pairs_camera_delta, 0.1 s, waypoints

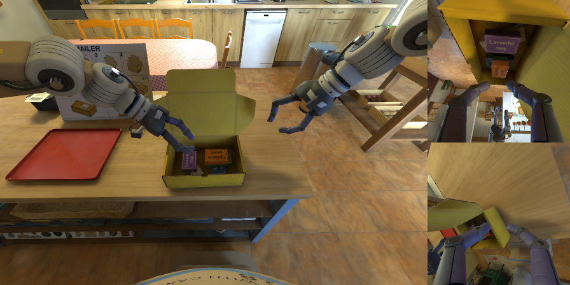R 191 -56 478, -46 47 75, 74 67 5, 29, tips 0 -23 145, 0 22 146. L -68 -3 465, 66 48 59, -13 -69 71, 29, tips 0 23 146, 0 -24 146. Base. Head 0 48. Camera 482, 0 -67 -75

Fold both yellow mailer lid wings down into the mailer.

R: position x=-5 y=-30 z=+5 rotation rx=-19.2 ry=+7.2 rz=+24.2 grip=-7 thumb thumb_x=+0 thumb_y=+2 thumb_z=+1 index index_x=+0 index_y=-2 index_z=+1 | L: position x=-96 y=-1 z=-12 rotation rx=-6.1 ry=-1.7 rz=-6.2 grip=-27 thumb thumb_x=+0 thumb_y=-14 thumb_z=-4 index index_x=+0 index_y=+20 index_z=-6 | base forward=+0 left=+0 turn_left=+0.0 | head pan=-0.2 tilt=-0.4
